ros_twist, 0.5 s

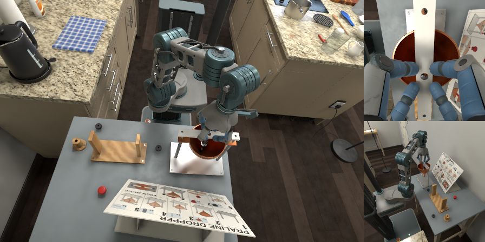R 469 114 268, 0 0 -100, 70 -71 0, 31, tips 0 -25 154, 25 0 155, 0 25 155, -25 0 155. Base. Camera 778 -69 846, -51 12 -85, 0 99 14

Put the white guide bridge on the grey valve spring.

twist: {linear: {x: 0.008, y: 0.010, z: -0.006}, angular: {x: 0.00, y: 0.00, z: 0.00}}
gripper: {position: 0.015}
thumb: {thumb_x: 0.000, thumb_y: 0.000, thumb_z: 0.000}
index: {index_x: 0.000, index_y: 0.000, index_z: 0.000}
middle: {middle_x: 0.000, middle_y: 0.000, middle_z: 0.000}
ring: {ring_x: 0.000, ring_y: 0.000, ring_z: 0.000}
cmd_vel: {linear: {x: 0.000, y: 0.000}, angular: {z: 0.000}}
